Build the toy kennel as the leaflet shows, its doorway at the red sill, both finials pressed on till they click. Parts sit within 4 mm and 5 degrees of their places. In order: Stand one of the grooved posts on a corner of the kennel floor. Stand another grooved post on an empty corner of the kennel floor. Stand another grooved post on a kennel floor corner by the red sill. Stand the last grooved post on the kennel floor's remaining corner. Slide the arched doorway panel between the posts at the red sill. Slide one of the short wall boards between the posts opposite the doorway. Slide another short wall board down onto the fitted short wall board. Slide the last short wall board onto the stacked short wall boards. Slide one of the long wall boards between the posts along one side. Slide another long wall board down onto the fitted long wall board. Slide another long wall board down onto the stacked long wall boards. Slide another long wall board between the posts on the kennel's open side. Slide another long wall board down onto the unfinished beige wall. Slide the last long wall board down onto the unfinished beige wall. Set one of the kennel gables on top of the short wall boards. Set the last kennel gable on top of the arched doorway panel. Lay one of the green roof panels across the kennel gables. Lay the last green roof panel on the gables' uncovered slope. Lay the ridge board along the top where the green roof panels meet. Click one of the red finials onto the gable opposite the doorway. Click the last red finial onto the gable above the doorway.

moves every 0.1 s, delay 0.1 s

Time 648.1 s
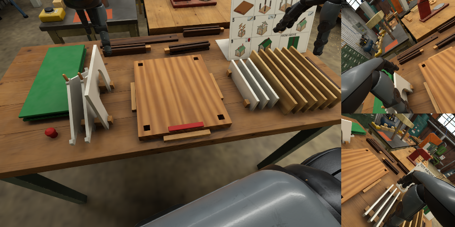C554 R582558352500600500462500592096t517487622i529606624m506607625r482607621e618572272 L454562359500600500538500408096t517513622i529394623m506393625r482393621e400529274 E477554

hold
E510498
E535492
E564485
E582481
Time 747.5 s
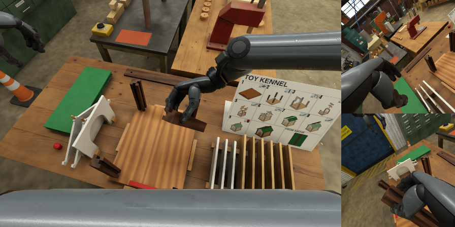C560 R503606303462545419424534555027t516524623i525567624m506568624r486568621e611540289 L404577340500600500458500409048t517486623i526421625m506421624r485421621e373564239 E500560

R489524452493491509500m500492499r501489495e498531505
R489525452493491509500e496531506
R489525452494492509500e493533505
R489525452494492508500e491536504
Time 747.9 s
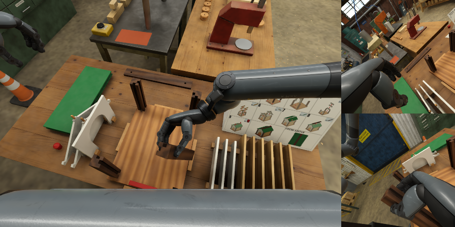C560 R498617281469531410413528540027t516524623i525567624m506568624r486568621e608555292 L404577340500600500458500409048t517486623i526421625m506421624r485421621e373564239 E500560

R490525455494492508500e490538502
R492525464495493507500e491538498
R494525474497495505500e493537492
R497524486
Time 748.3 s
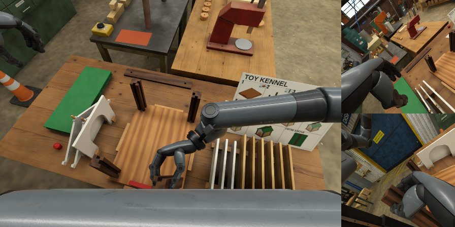C560 R494627264476520405406520528027t516524623i525567624m506568624r486568621e605571291 L404577340500600500458500409048t517486623i526421625m506421624r485421621e373564239 E500560

R499519495
R501511499500500500500
hold
R500500501
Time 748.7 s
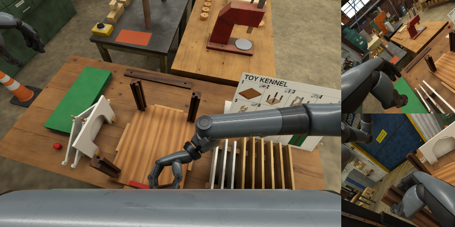C560 R494634261477519405406519527027t516524623i525567624m506568624r486568621e603576289 L404577340500600500458500409048t517486623i526421625m506421624r485421621e373564239 E500560

hold
hold
R500501500500501500500
R501502501499502501500
R501503501499503501500
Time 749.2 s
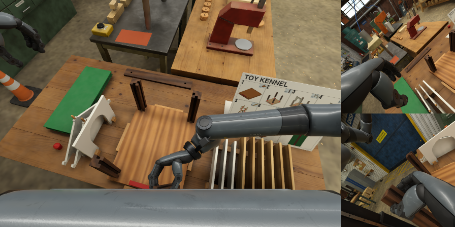C560 R494635261476519405406519528027t516524623i525567624m506568624r486568621e604577289 L404577340500600500458500409048t517486623i526421625m506421624r485421621e373564239 E500560

R501504500
R500504500500501500500
R499504500
R498503499
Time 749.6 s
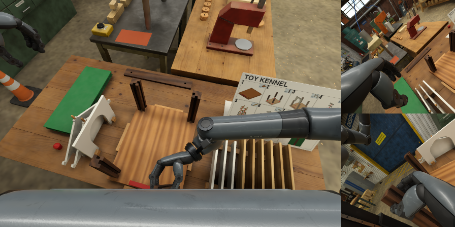C560 R494636261473518405406518530027t516524623i525567624m506568624r486568621e604578288 L404577340500600500458500409048t517486623i526421625m506421624r485421621e373564239 E500560

R498502499
R498501498
R497501498
R497501498
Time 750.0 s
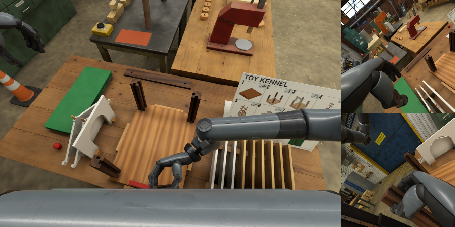C560 R493637261473518405406519530027t516524623i525567624m506568624r486568621e603579288 L404577340500600500458500409048t517486623i526421625m506421624r485421621e373564239 E500560

R499501500500500501500
R508501504497500505500
R517501510494500509500
R523502514493501513500e509523470
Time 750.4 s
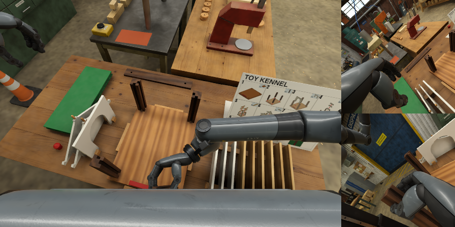C560 R495638262473514405406515529027t517524623i525567624m506568624r486568621e605582284 L404577340500600500458500409048t517486623i526421625m506421624r485421621e373564239 E500560

R525504514493500514500e506527466
R520505510494500510500e501522475
R511505506496500506500e498514486
R505507504498500503500e497511491
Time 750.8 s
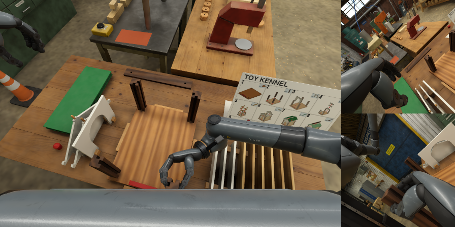C560 R503639267471501404404502529027t516524623i525567624m506568624r486568621e605591273 L404577340500600500458500409048t517486623i526421625m506421624r485421621e372564239 E500560

R503508502e496509493
R502508501
R501508500
hold
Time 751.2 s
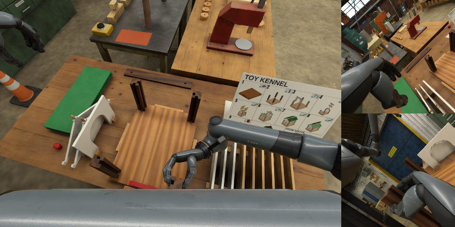C560 R505642267471498404404500529027t516524623i525567624m506568624r486568621e604594271 L404577340500600500458500409048t517486623i526421625m506421624r485421621e373564239 E500560

hold
Rt506542481i499481494m500493500r500490495
hold
R500501500500500500500t504533489i499485496m500495500r500493497
Rt501512498i500495499m500498500r500497499
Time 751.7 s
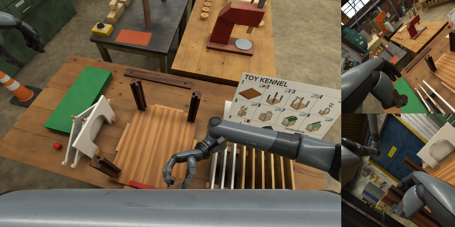C560 R504643267471499404404500529027t517524623i525567624m506568624r485569620e604595271 L404577340500600500458500409048t517486623i526421625m506421624r485421621e373564239 E500560

R501500500t500499500i500500499m500501500r500500501
Rt500499500i500501500r500501500
Rt500499499i500502500m500503500r500501500
Rt500499499i500502500m500503500r500502499
